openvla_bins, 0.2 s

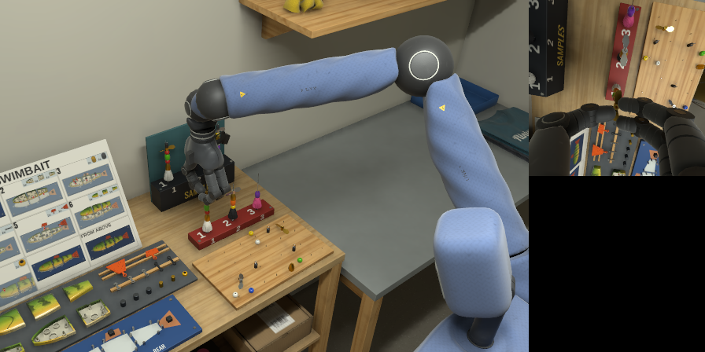R -153 50 1447, -4 81 59, 71 44 -55, 1, tips 0 -13 158, 15 11 160, -15 10 160. Base. Camera 1937, 5 -81 -59

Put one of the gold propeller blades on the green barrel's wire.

127 130 131 128 128 128 0 128 128 128 128 128 128 128 128 128 128 128 128
